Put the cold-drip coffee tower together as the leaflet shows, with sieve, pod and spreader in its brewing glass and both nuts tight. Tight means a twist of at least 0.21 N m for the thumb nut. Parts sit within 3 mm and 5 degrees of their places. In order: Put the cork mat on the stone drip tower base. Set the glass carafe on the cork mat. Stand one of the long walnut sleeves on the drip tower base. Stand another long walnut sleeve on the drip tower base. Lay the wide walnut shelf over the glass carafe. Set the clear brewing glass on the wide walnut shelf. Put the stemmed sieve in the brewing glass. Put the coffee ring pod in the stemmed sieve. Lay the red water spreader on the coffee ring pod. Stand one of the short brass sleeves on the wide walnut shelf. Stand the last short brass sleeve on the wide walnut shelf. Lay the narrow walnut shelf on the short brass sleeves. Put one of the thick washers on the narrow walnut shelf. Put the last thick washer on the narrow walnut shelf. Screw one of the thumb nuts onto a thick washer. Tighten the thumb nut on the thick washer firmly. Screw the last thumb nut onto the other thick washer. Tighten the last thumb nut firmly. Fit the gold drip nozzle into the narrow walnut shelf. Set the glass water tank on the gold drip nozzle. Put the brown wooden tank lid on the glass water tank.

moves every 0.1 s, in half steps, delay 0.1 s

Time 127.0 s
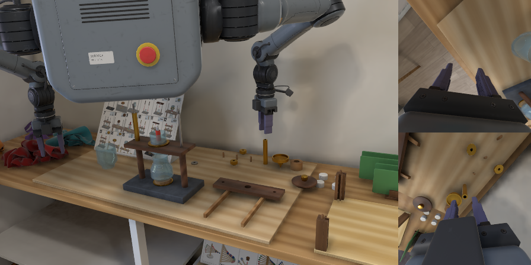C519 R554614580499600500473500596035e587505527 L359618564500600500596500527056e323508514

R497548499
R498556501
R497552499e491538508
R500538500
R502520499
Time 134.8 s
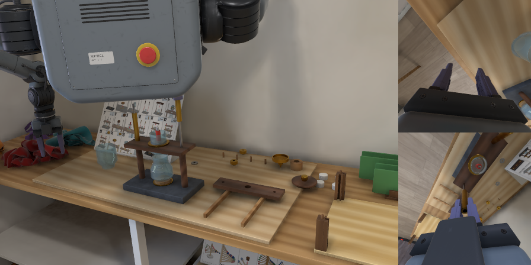C519 R479567531499600501473499596016e546469546 L359618564500600500596500527056e323508514

R500558500e483532519
R500558500
R500556500
R500552500
R500538500
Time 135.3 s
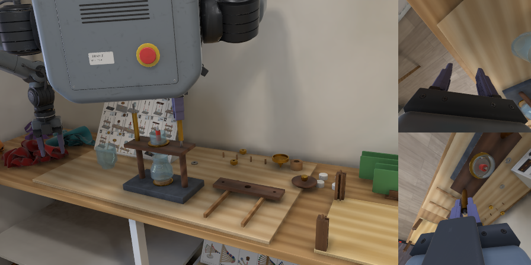C519 R479583531499600501473499596016e541480551 L359618564500600500596500527056e323508514

R500522500
R500510500
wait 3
R500500500500500500514
hold
hold
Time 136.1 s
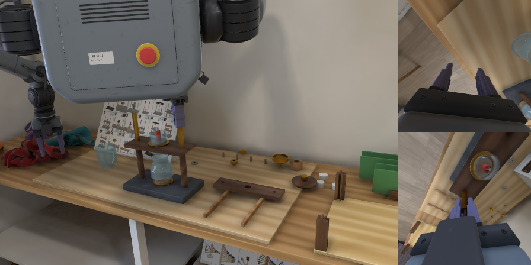C519 R479588531499600501473499596016e540484553 L359618564500600500596500527056e323508514

hold
hold
hold
R500492500
R500474500
